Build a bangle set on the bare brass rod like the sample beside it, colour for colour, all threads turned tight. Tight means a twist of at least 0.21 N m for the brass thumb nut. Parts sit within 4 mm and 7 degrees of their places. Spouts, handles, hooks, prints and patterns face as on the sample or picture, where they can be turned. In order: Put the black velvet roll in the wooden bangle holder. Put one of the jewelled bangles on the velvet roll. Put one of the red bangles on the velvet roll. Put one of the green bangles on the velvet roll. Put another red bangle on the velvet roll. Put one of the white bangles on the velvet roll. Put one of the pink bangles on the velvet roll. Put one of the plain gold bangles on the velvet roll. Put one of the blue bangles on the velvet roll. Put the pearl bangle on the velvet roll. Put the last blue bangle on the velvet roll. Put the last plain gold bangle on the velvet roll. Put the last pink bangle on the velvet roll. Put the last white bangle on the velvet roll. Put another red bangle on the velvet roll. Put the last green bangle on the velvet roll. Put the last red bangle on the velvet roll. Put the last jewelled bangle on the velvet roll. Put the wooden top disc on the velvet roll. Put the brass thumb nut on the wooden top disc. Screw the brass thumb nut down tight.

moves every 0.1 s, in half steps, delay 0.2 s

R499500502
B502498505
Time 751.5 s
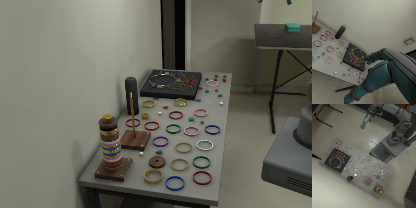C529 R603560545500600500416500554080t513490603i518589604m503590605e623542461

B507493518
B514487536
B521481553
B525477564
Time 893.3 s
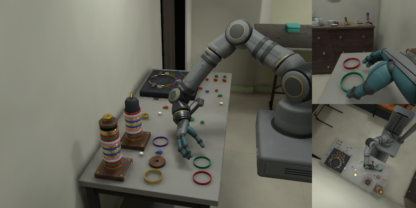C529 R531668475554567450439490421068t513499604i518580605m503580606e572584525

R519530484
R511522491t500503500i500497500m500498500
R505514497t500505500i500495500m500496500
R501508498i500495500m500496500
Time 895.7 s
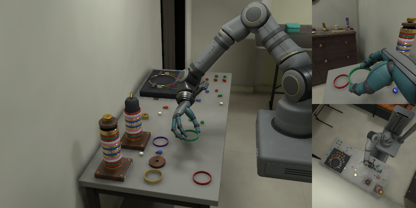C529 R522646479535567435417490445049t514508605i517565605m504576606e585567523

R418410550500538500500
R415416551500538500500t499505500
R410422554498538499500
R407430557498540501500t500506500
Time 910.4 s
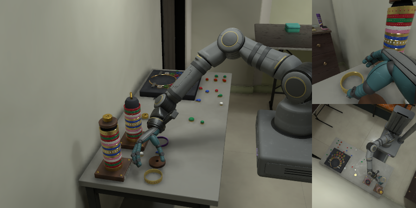C529 R492666461522567429408490462068t513499605i517579605m503580605e564590521

R509532467
R507528475
R504522485t500502500i500496500m500497500
R502512494t500505500i500494500m500495500
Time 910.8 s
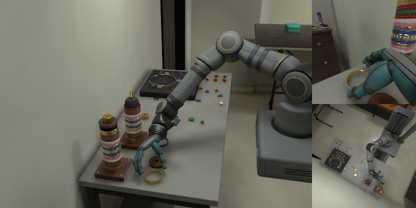C529 R493671455522567429408490462068t513499605i517579605m503580605e562594520

R502508501i500494500
Rt500504500i500494500m500495500
Rt500504500m500495500
R500498500t500504500
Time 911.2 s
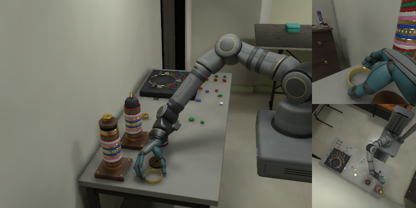C529 R494673454522567429408490462058t513503605i517573605m503575605e562595521

Rt500501500m500500499
Rt500504500i500497500m500499499
Rt500507500i500495500m500497500
hold
Rt500507500i500496500m500495500
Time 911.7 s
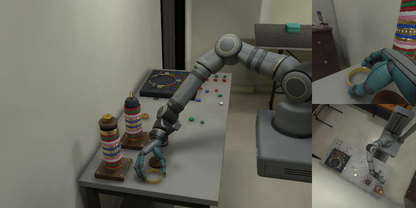C529 R494673454522567429408490462054t513505605i517569605m503574605e562595521

R500496500i500497500m500493499
R499486502t500507500
R499474504500502500500i500498500
R497450512500504500500
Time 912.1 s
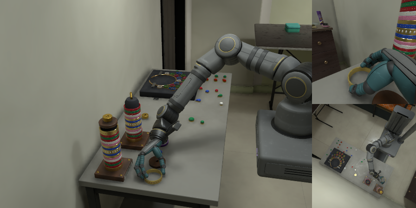C529 R494673454522567429408490462050t513507605i517564605m503574605e562595520

R492418521500508500500t500506500m501494500
R488392534500510500500t499505500i500501500m501495500
R485380548500510500500t499504500i500502500
R481382559500510500500t499503500
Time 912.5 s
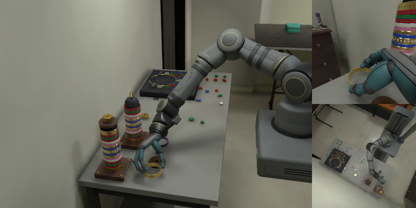C529 R493663456519567428407490465049t513507605i517563605m503574605e566585521

R477386566500510500500t500504500
R473390574500510500500t500507500i500499500m500493499
R472394579498510499500i500498500
R470400585498512499500t500508500
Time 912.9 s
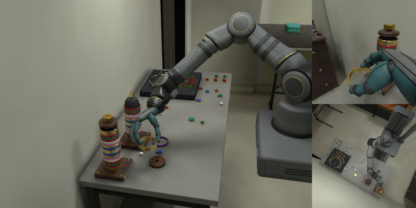C529 R489642467515567428405490471050t513506605i517565605m503574606e573573519

R468406591500512500500
R467414597500510500500t500507500m500495500
R465424604500510500500t500505500i500501500
R464446606500510500500
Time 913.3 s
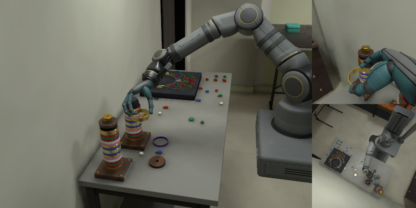C529 R483625482510567427403490478049t513507605i517563605m503574605e576568517

R468474601500510500500t500504500i500502500
R473498582500508500500t500505500i500501500m501494499
R482512557t500507500i500499500m501493499
R489514532500504500500
